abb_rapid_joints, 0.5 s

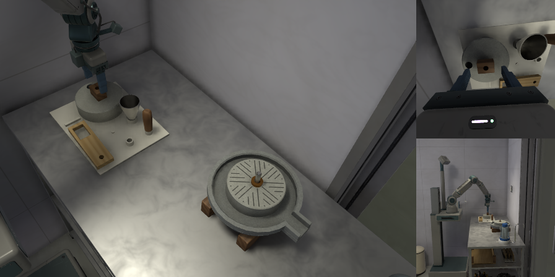R joints -13 43 22 99 -23 42 45, 525 253 109, 0 -1 -100, 2 -100 1, 72. Torso joints 587. Base. Camera 235 -525 807, 45 46 -77, 76 -64 6
MoveAbsJ [-12.8,43.4,21.9,99.1,-22.8,42.5,45.1], vmax, fine, tool0;
g_MoveTo 71.8;
Set_torso [586.9];
Set_base [0.0,0.0,0.0];

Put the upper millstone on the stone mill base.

MoveAbsJ [-14.0,46.9,20.1,99.2,-24.2,38.8,45.7], vmax, fine, tool0;
Set_base [-0.2,0.0,0.0];
